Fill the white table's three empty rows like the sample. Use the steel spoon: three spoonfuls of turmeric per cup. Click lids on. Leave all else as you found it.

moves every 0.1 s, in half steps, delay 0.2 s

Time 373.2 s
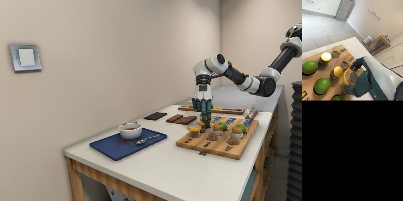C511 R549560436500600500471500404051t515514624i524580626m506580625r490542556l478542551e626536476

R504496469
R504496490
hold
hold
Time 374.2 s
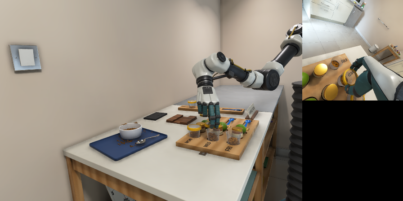C511 R549560422500600500487500401051t515514624i524580626m506580625r490542556l478542551e624529467

hold
hold
R503500497510500498500
R504504493520500496500
R504506490521500495500
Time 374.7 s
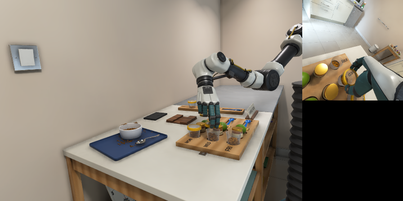C511 R550560422500600500487500401051t515514624i524580626m506580625r490542556l478542551e624529467

R504508490520500496500
R503508494513500498500
R503508497
R503506506
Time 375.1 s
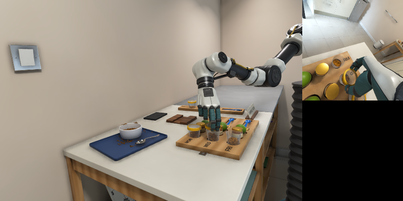C511 R550562421504599514487514402051t515514624i524580626m506580625r490542556l478542551e622523461

R505504510497500500500
R505502510489500500500
R505504510479500502500
R505504507480500504500
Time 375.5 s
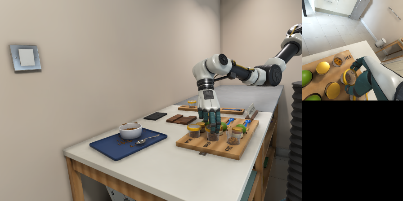C511 R550564422504599514487515402051t515514624i524580626m506580625r490542556l478542551e623524462

R503504503486500503500
R503502497
R501500499497500500500
hold
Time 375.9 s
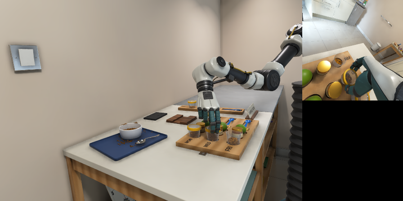C511 R550565423502600502487503401051t515514624i524580626m506580625r490542556l478542551e624529467

hold
hold
hold
Rt500507499i500496499m500497500r500501500
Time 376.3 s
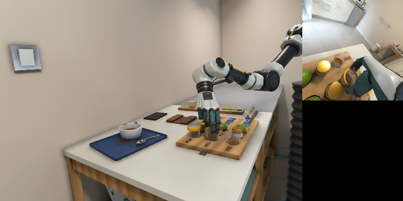C511 R550566423502600501487501401051t515514624i524580626m506580625r490542556l478542551e624530467

Rt500501500i500499500m500499500r500501500
Rt500498500i500502500m500502500r500499500
Rt500496500i500504500m500504500r500499500
Rt500497500
Rm500501500
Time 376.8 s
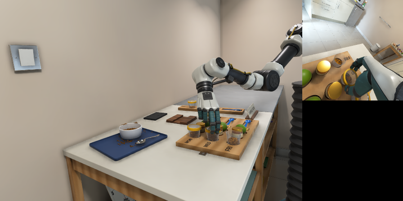C511 R550566423502600501487501401054t515512624i524581626m506581625r490542556l478542551e624530467

R504490498r500498503l500499501
R501474499500500503500r500499506l501498505
R501466499499500504500t500510500i500490500m500491500r500499509l501497509
Rt500512500i500488500m500488500r500500507
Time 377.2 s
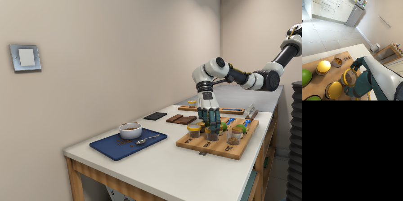C511 R550565423502600501487501401059t515510624i524584625m506583625r490540558l478541551e624530467

Rt500512500i500488500m500488500
Rt500509500i500495500m500495500
Rt500503500i500495500m500496500
Rt500503500
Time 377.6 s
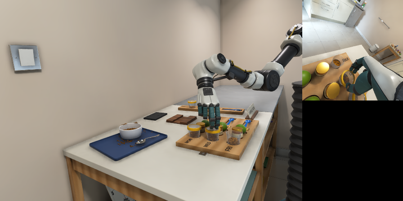C511 R550562423500600500487501401035t515522624i524571625m506571625r490540566l479539560e624530467

Rt500502499
Rt500501500
R503498500
R503508500
R504516498
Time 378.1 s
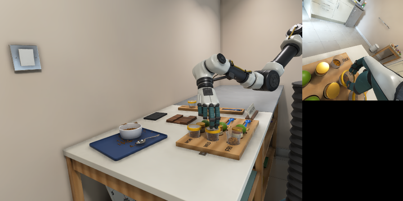C511 R550562423500600500487501401027t515526624i524568625m506568625r490540566l479539560e624529467

R504518498
R503520500
R503528500t500501500
R503530500
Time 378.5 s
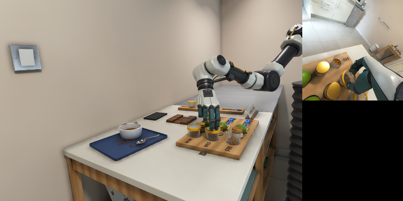C511 R550563423500600500487500401028t515525624i524567625m506568625r490540566l479539560e624530467

Rt500502500i499501500
R503532500i499502500
hold
Rt500501500
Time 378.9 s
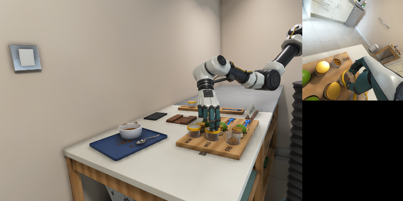C511 R550563423499600500487500401028t515525624i524567625m506568625r490540566l479539560e624529467

Rt500504499i500499500m500498499l500500499
Rt500507499i500497500m500497499r500500497l500500498
Rt500510498i500496500m500495499l501500497
R506526503r500500497
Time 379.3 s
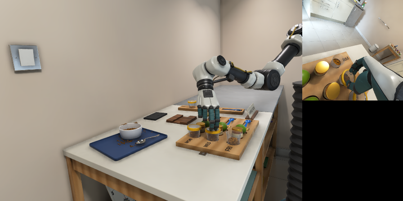C511 R549563423499600500487500401026t516527624i523567625m506567625r490540566l479539560e624529467

R506510503r500500497l501501497
R507490507l500500498
R510478536500496500500t500495501i500504501m500506501r500500499l500500499
R517472570500494503500t499480503i501516501m500518502r500500502l500500502
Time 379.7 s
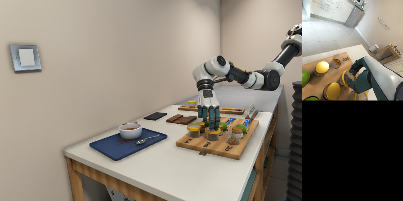C511 R550564422500600500487500401014t516534622i523565624m506563624r490540562l479539556e624529467

R523480598501492501500t499471503i501523501m500523502r500499503l500500503
R525488608500492500500t499476501i500519500m500519500r500500502l500500503
R524496612500492497500r500500502
R523498611501492499500l500500502
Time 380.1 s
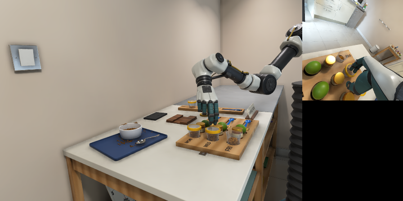C511 R553560438499600500491500400053t515514625i524582626m506582626r490539564l479539557e625537480

R523498611501490499500i500501500r500500502
R525496611500490500500r500501501
R525496611500492500500
R524496612500492500500
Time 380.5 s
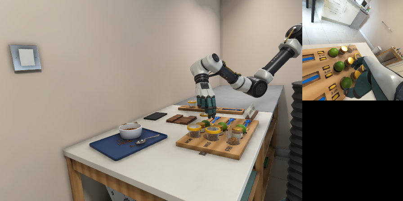C511 R557560458500600500496500400068t515506624i523588625m506588625r490540565l478539559e627540496

R523498611499492499500
R523498611500490497500
R524498609501492499500
R524496609500492500500
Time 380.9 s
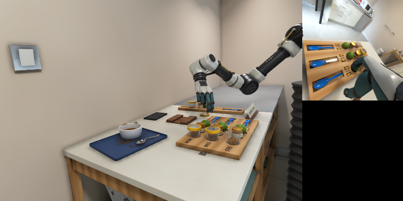C511 R561560481499600500502500400068t515505624i523589625m506588625r490540566l478539560e630538521

R524500612500492500500
R522506608500492500500
R520532593500492500500
R517556576500494500500
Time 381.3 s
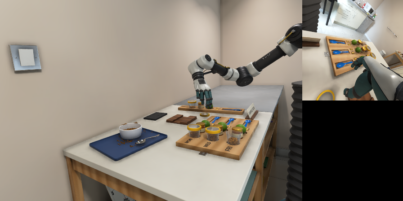C511 R566560504500600500509500400068t515505624i523589625m506588625r490540566l478539560e636528544

R513566548
R506558522500498500500
R503534506
hold
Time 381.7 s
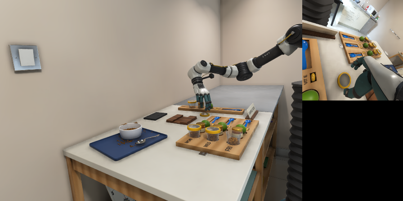C511 R569570520500600500513500401068t515505624i523588625m506588625r490540566l478539560e641523553

hold
R503496497
hold
hold
hold
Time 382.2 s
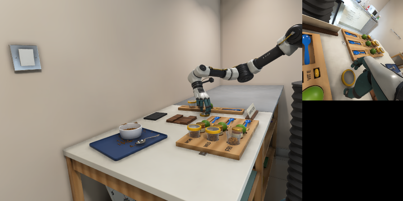C511 R569575521500600500513500401068t515505624i523588625m506588625r490540566l478539560e642525551

hold
R501512496
R503526494t500506500i500494500m500494500
R503522494501500499500t500512500i500488500m500488500
R503506497t500512500i500489500m500488500
Rt500511500i500489500m500490500
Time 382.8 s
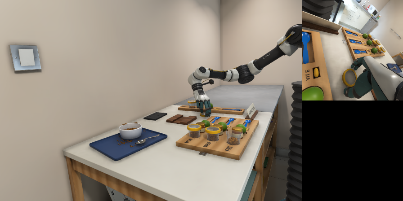C511 R569578520500600500513500401063t515508624i523585625m506585625r490540566l478539560e642527550

Rt501501500i500501500m500501500
Rt501506499i500500499m500499499r500500498l501500498
Rt501511499i500498499m500497499r500500497
Rl501500497
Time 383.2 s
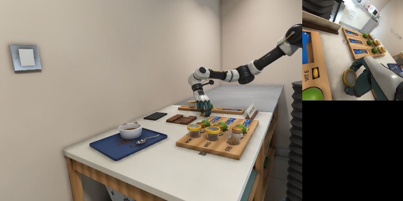C511 R569578520500600500513500401053t515512625i524579626m506580625r490540566l478539560e641528549

R503496497t501512499i499494500m500493499r500500497
R503472491r500500497l501500497
R502442483i499493500m500493499
R500422459r500500497l500500498
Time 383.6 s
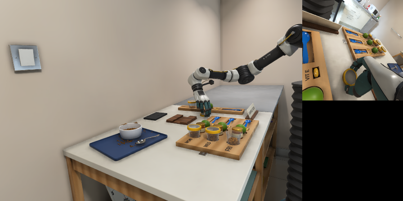C511 R569578520501600500513500401051t515514624i524580625m506580625r490540562l479539557e641528549

R499422431i500494499l500500498
R498438405
R499456392r500501498l500501498
R499474387
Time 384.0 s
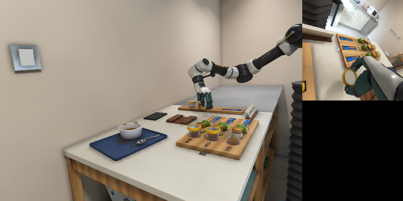C511 R569564510500600501513500401051t515513624i524579625m506579625r490540559l479539554e640526549

R497484385
R498492384t500512499i499495500r499501499l500501499
R497496385
R498498384
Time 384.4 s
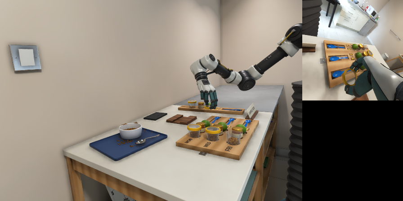C511 R568560487501600500513500401051t515513624i524579625m506579625r491541557l479540552e634535533

R498496384r500501499l500501499
R498496384
R497496385
R499498387
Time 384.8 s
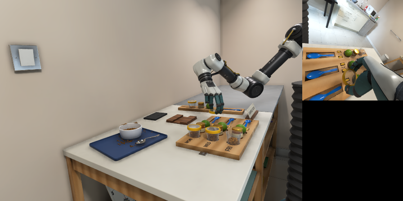C511 R567560464501600500513500401051t515513624i524579625m506579625r490542556l478542551e630542508

R498498384
R499496387
R499496387
R499496387
